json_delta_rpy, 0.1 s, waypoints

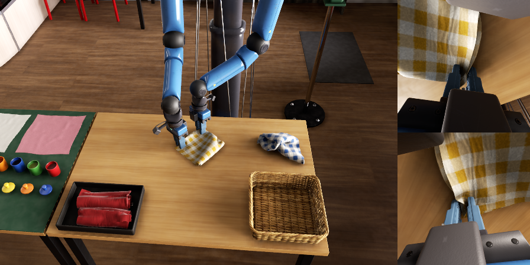R 445 -136 15, 2 11 -99, 65 75 10, 16. L 345 -61 15, 11 4 -99, -64 -76 -10, 16. Base. Camera 1449 165 1156, -68 -15 -72, -18 98 -3

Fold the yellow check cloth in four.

{"right": {"position": {"x": 4.0, "y": 4.5, "z": -3.1}, "rotation": {"roll": 0.1, "pitch": 0.4, "yaw": 0.0}, "grip": 0.10}, "left": {"position": {"x": 2.9, "y": 5.0, "z": -4.5}, "rotation": {"roll": -0.3, "pitch": -0.5, "yaw": 0.0}, "grip": 0.09}, "base": {"forward": -0.1, "left": -0.1, "turn_left": 0.0}}
